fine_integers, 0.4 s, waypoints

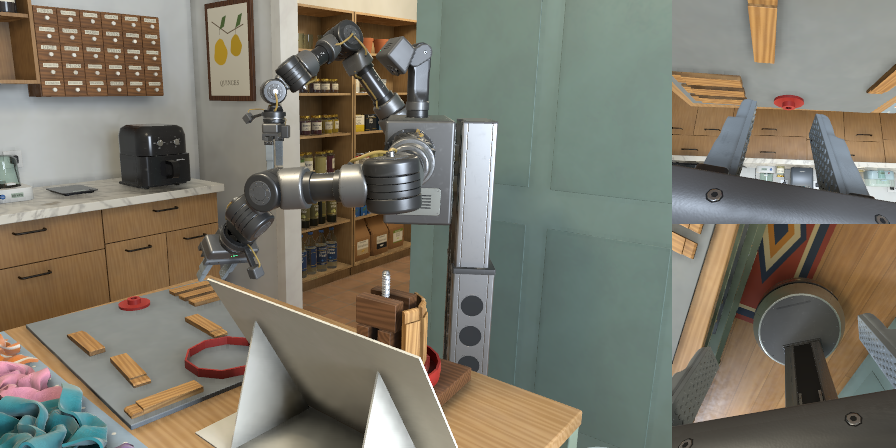R 453 -13 354, 0 0 -100, 0 -100 0, 110. L 484 490 174, 54 -43 -72, 71 69 12, 43. Base. Camera 73 1655 563, 12 -97 -22, -99 -12 0
45309,-1269,35384,-31416,-16,-62,11000,48398,48984,17388,9817,21783,-2327,4290,0,0,0

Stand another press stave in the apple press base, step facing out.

45308,-1270,35383,-31421,-16,-64,11000,50026,44148,5801,8200,22400,-3390,4290,8,0,3
